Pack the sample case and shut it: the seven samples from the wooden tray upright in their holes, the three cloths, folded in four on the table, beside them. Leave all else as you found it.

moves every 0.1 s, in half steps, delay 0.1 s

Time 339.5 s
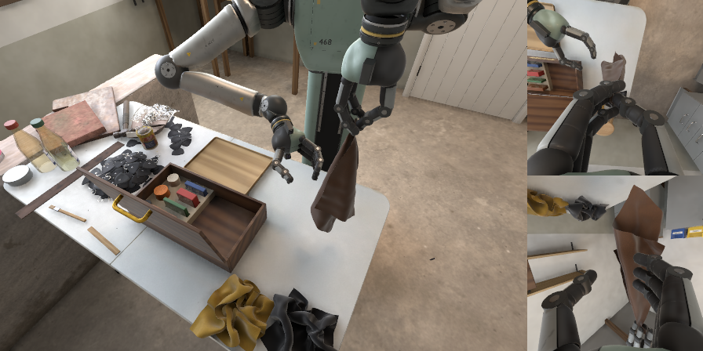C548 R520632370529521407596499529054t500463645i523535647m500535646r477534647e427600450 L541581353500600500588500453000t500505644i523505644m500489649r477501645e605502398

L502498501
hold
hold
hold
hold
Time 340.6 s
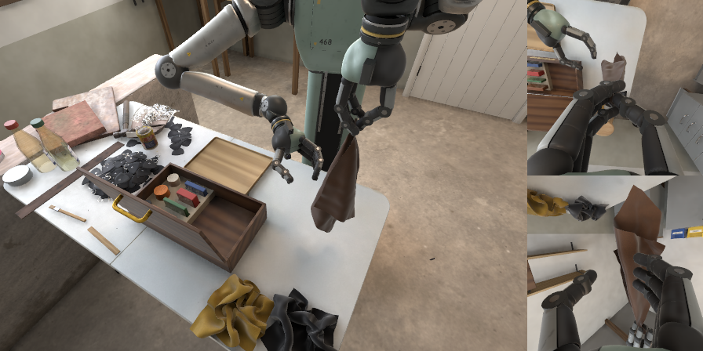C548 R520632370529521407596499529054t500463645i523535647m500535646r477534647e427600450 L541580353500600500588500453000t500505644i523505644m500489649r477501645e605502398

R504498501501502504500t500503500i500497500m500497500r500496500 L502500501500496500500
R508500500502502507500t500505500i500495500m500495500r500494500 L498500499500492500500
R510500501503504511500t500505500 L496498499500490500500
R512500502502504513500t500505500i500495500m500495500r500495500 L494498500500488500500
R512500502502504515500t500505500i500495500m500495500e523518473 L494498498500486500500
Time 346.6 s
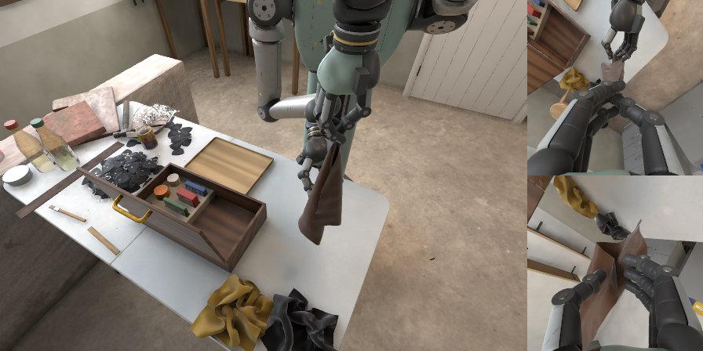C548 R529638358493541409582554518024t500478645i523519647m500520646r477519647e500653473 L530581348500600500599500512000t500505644i523505644m500489649r477501645e591505398

Rt500504500i500495500m500495500r500495500
Rt500504500i500495500m500495500r500495500
Rt500504500i500495500m500495500r500495500
Rt500504500i500495500m500495500r500495500
Rt500504500i500495500m500495500r500495500
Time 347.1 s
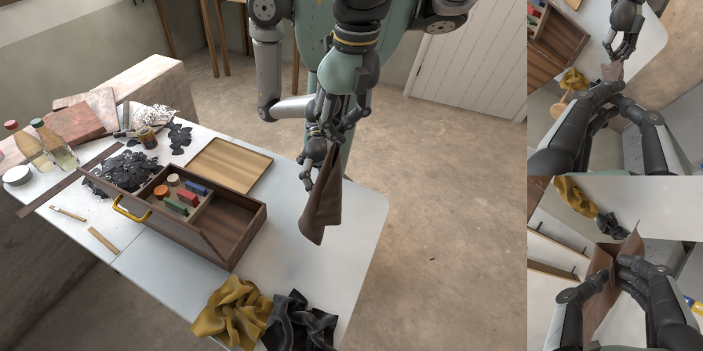C548 R529638358493541409582554518011t500484645i523512647m500513647r477512647e500653473 L530581348500600500599500512000t500505644i523505644m500489649r477501645e591505398

Rt500504500i500495500m500495500r500495500
Rt500504500i500495500m500495500r500495500
Rt500504500i500495500m500495500r500495500
Rt500504500i500495500m500495500r500495500
Rt500504500i500495500m500495500r500495500
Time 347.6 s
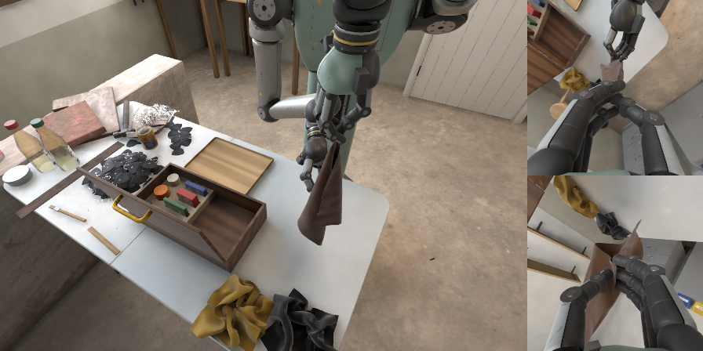C548 R529638358493541409582554518000t500488645i523505647m500506647r477505647e500653473 L530581348500600500599500512000t500505644i523505644m500489649r477501645e591505398

Rt500505500i500495500m500494500r500495500
Rt500506500m500494499
Rt500503498i500499499m500496498r500499499
Rt500508497i500497499m500493497r500497499
Rt500512495i500495498m500490496r500495498
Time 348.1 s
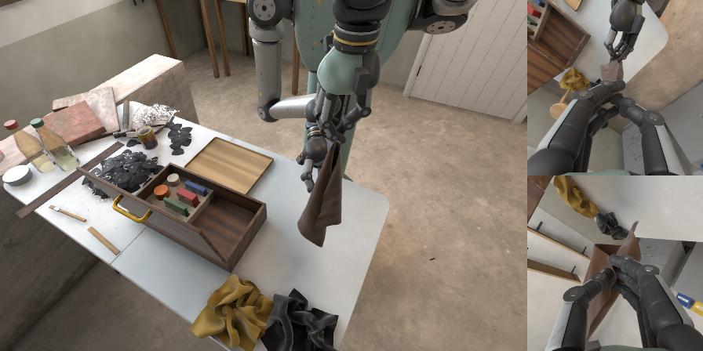C548 R529638358493541409582554518000t500489646i523500646m500506649r477500646e500653473 L530581348500600500599500512000t500505644i523505644m500489649r477501645e591505398

Rt500515494i500494498m500489496r500494498
Ri500496498r500496498
Rm500488495
hold
hold
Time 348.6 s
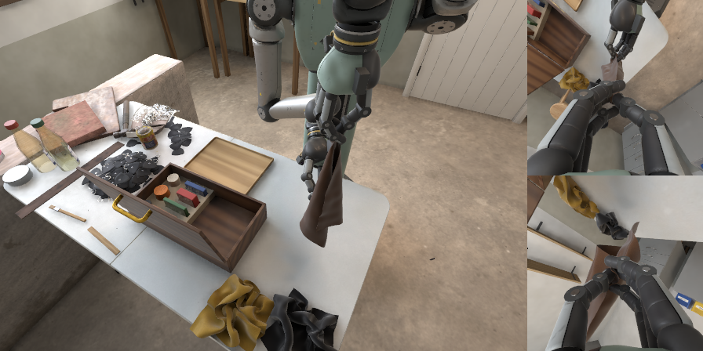C548 R529638358493541409582554518000t500491646i523495644m500508649r477495644e500653473 L530581348500600500599500512000t500505644i523505644m500489649r477501645e591505398

Rt500512494
hold
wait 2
R493492504501496498500 L504498499503498503500
R481486507501490496500 L509498497505498506500
R472478508502482494500 L514500494505498510500e531500486
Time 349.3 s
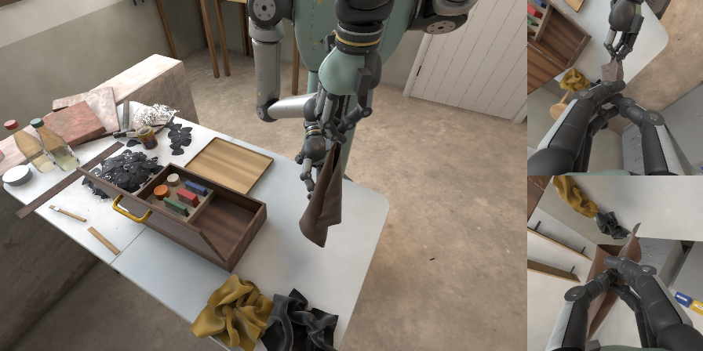C548 R528637358496541409583553520000t500493645i523494644m500508649r477495644e499653473 L531580348499600501599501513000t500505644i523505644m500489649r477501645e591506397

R467472511502478492500e361480516 L518500495505496512500
R472474510502480492500e363470519 L518498497505496510500
R480482511502486494500e397472521 L513498498505498506500
R488484511501488496500e429476520 L511498499503498505500
R493484510499488496500e449480516 L511496499503498505500
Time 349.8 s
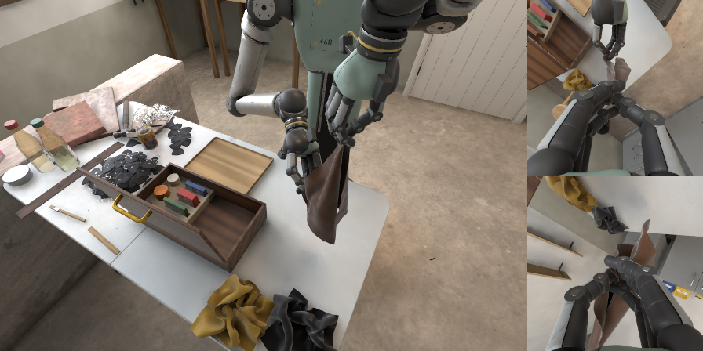C548 R521632360512543411581548534000t500493645i523494644m500508649r477495644e471648477 L534581346491599505598508516000t500505644i523505644m500489649r477501645e600506394

R493488510501488496500e460482509 L513498500503498505500
R490490512503486497500e461480492 L515498498504498507500
R486488510503484497500 L516498496504498507500
R484490510504484495500 L518500497504498507500
R484486512504480493500e442462470 L520500498506496508500
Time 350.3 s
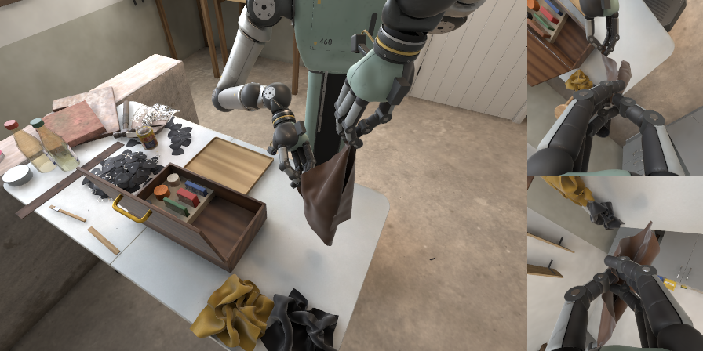C548 R518628363524544413578545544000t500493645i523494644m500508649r477495644e458642477 L537581345485599508597513518000t500505644i523505644m500489649r477501645e607507392

R484480512505476491500e438452471 L524498497507496511500
R484476510507474492500e437450473 L528498496507496512500
R489474507507472492500 L532498497507496512500
R496474505507476498500 L532500497509496513500
R501472504511482505500 L532500497509496513500
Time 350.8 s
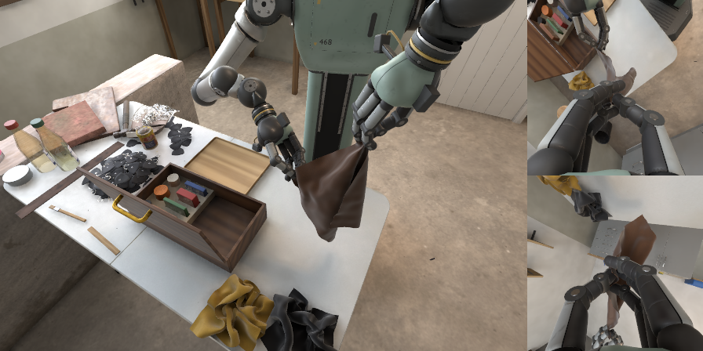C548 R514623365545546423569537562000t500493645i523494644m500509649r477494644e443631471 L544581344475596514595522523000t500505644i523505644m500489649r477501645e619510388

R507472504515488511500e462438419 L534504500507496511500
R511472505516490515500e462422411 L537506501505496510500
R512472510518490518500e468414411 L539510503507496511500
R514472515518492518500e480414415 L542514506507496511500
R518472518518492518500e487410419 L543516509505496510500
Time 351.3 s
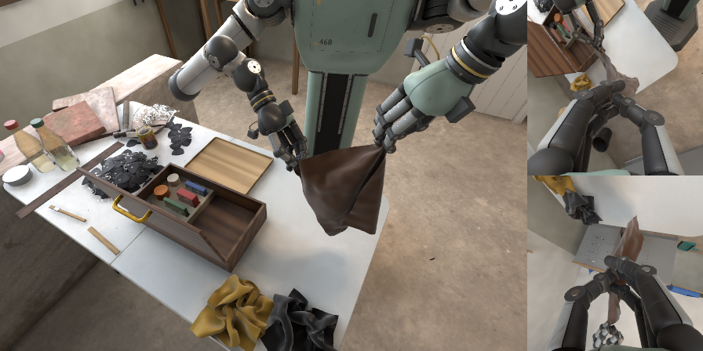C548 R515617367545562436557535574000t500493645i523494644m500509649r477494644e433613452 L553583344464591519591530528000t500505644i523505644m500489649r477501645e633516386

R521472519515490519500e487394427 L543518511505496510500
R525472522515490519500e486376435 L544522513507498511500
R526472525518492518500e492370443 L548526514507498511500
R527472527518492518500e505374449 L550528515507496511500
R529472528518492518500e519380451 L549528517507496511500e532524504
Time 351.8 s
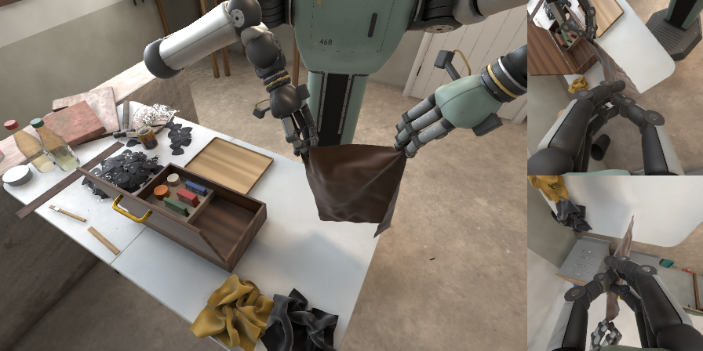C548 R520611373537578450545532583000t500493645i523494644m500509650r477494644e430582433 L564589347455586523587537533000t500505644i523505644m500489649r477501645e650524387

R532474531518490518500e530386455 L553532518505496510500e560540516
R534474531518490518500e539394460 L552532520505496512500e566548518
R538474532516490517500e550402461 L554534521507496511500e560544522
R540474533516492517500e557408465 L554534521507496511500e553538524
R535480529514494515500e550428471 L546530520506496508500
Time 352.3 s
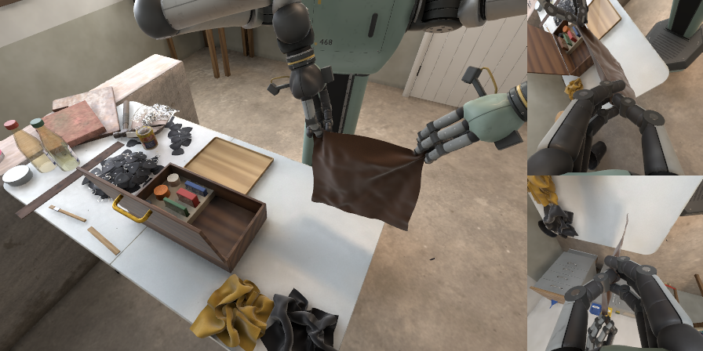C548 R529604381526590465533526591000t500493645i523494644m500509650r477495644e439552422 L578598352445580526581543539000t500505644i523505644m500489649r477501645e668535393

R526484525511494512500e542450479 L535522517503498505500
R512490516506496506500e524472490 L520512510501500502500
R502496507 L505504506
L497498503500500500500
hold
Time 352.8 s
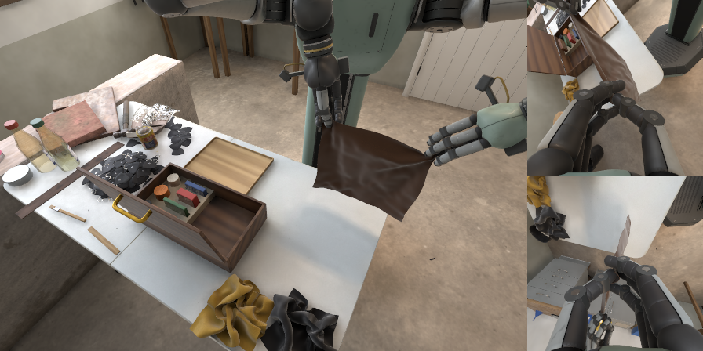C548 R534602386520594472529521593000t500493645i523494644m500509650r477495644e448539417 L585603355442577527579545541000t500505644i523505644m500489649r477501645e676540397

L499498502
hold
hold
hold
hold
